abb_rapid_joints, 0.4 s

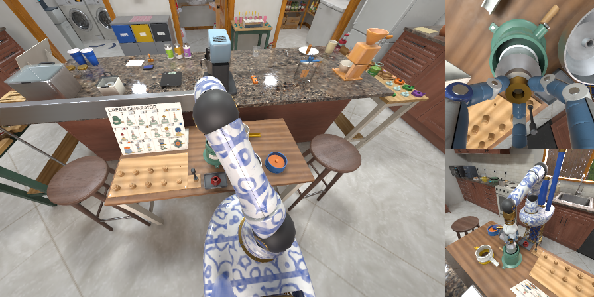R joints -39 39 -36 88 25 62 165, 553 125 214, -1 0 -100, -98 -20 1, 26, tips 0 -23 146, 18 10 145, -18 10 145. Torso joints 576. Base. Head -6 54. Camera 13 143 800, 58 -7 -81, -11 -99 0
MoveAbsJ [-38.9,38.6,-36.5,88.3,24.6,61.8,165.1], vmax, fine, tool0;
g_MoveTo 26.3;
Set_thumb [0.0,-23.0,145.9];
Set_index [17.7,9.6,145.1];
Set_middle [-17.9,9.8,145.4];
Set_torso [575.7];
Set_base [0.0,0.0,0.0];
Set_head [-6.5,54.0];

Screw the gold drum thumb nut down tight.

MoveAbsJ [-36.9,37.5,-33.1,88.2,21.9,61.3,152.1], vmax, fine, tool0;
g_MoveTo 31.0;
Set_thumb [0.0,-25.7,146.3];
Set_index [19.2,10.8,145.4];
Set_middle [-20.6,10.8,145.9];
Set_base [0.2,-0.1,0.0];
